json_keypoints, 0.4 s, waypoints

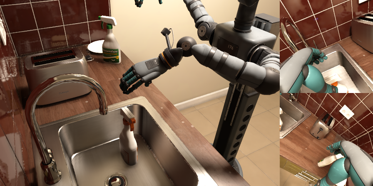R 321 -344 355, 0 0 -100, 100 0 0, 96, tips 15 -12 123, 21 106 124, 4 106 125, -13 107 122, -28 104 102. L 588 60 202, 19 -35 -92, -98 2 -21, 80, tips 15 1 125, 21 -94 126, 4 -94 125, -13 -95 122, -27 -95 107. Camera 866 667 653, -35 -73 -59, -90 44 0
{"right": {"points": [321.1, -344.5, 475.1, 262.9, -344.0, 355.1, 378.9, -344.3, 355.0], "thumb": [14.9, -12.0, 123.1], "index": [21.1, 105.6, 124.2], "middle": [3.9, 106.3, 125.3], "ring": [-12.5, 106.7, 121.6], "little": [-28.2, 104.3, 102.2]}, "left": {"points": [565.7, 101.1, 312.1, 539.5, 60.7, 191.4, 637.3, 58.5, 212.4], "thumb": [15.5, 0.7, 124.6], "index": [21.2, -94.5, 125.5], "middle": [4.1, -94.3, 125.3], "ring": [-12.6, -95.0, 121.9], "little": [-27.3, -95.4, 106.8]}}

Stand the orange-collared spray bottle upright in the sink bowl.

{"right": {"points": [321.2, -344.3, 475.1, 263.2, -344.0, 355.1, 379.2, -344.2, 355.1]}, "left": {"points": [556.4, 100.7, 331.5, 529.8, 60.4, 210.8, 627.8, 58.0, 231.5], "index": [21.2, -94.8, 125.3], "middle": [4.2, -94.6, 125.3], "ring": [-12.6, -95.1, 121.9], "little": [-27.2, -95.6, 106.8]}}
